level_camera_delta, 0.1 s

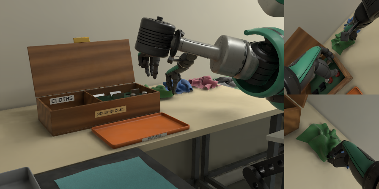R 139 395 1472, 0 100 1, -57 -1 82, 0, tips 15 40 125, 25 50 125, 7 49 126, -10 42 56, -22 42 51. L 39 279 1299, 0 100 1, 31 1 -95, 40, tips 15 -19 124, 24 -74 125, 6 -74 125, -10 -40 66, -22 -39 59. Base. Camera 434, 0 27 96, 100 1 0

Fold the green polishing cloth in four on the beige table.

R528497488499501499500t507544474i493480489m496478485r500500500l501499501 L500500500500500500499t500500500m500500500r500500500l500500500
